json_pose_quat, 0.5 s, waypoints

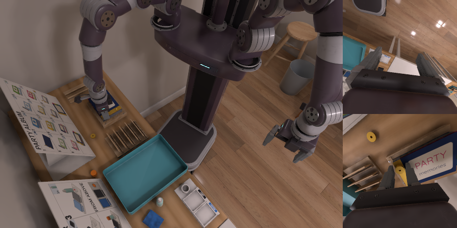R 449 -250 867, 0 -1 -100, -55 -84 1, 32. L 302 453 1110, 0 0 -100, 0 100 0, 94. Base. Camera 778 296 1765, -48 -27 -83, -56 82 6
{"right": {"position": [0.449, -0.250, 0.867], "rotation": [0.003, 0.959, -0.284, 0.000], "gripper": 0.032}, "left": {"position": [0.302, 0.453, 1.110], "rotation": [0.001, 0.000, -1.000, 0.001], "gripper": 0.094}, "base": [0.000, 0.000, 0.000]}

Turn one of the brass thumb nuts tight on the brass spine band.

{"right": {"rotation": [0.004, 0.923, -0.385, -0.001], "gripper": 0.000}}
